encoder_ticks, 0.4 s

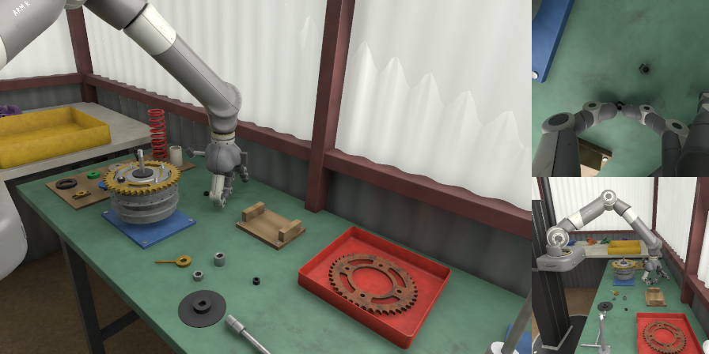R joints -36 55 -33 94 26 51 -66, 636 123 750, 0 0 -100, 80 61 0, 7, tips 0 -17 158, 30 124 157, 0 13 160, -30 125 157. Torso joints 705. Base. Camera 140 -581 1243, 61 66 -44, 75 -66 5
1638,2670,1669,3112,2348,2633,1292,7,0,-17,158,30,124,157,0,13,160,-30,125,157,705,0,0,2048

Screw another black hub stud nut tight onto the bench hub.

1634,2658,1665,3116,2337,2641,1292,0,0,-8,153,30,111,167,0,-2,152,-30,112,167,705,0,0,2048
